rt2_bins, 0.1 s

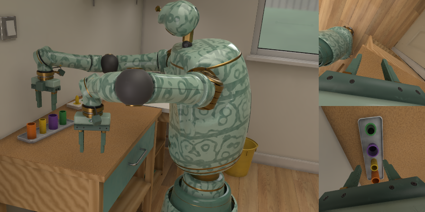R 668 -172 874, 0 0 -100, -91 42 0, 60. L 450 198 859, 0 0 -100, 100 -2 0, 56. Base. Camera 374 1228 1361, -12 -94 -32, -99 11 7

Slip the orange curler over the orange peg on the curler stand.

0 128 128 128 128 128 128 115 128 128 128 128 128 128 126 133 134 130
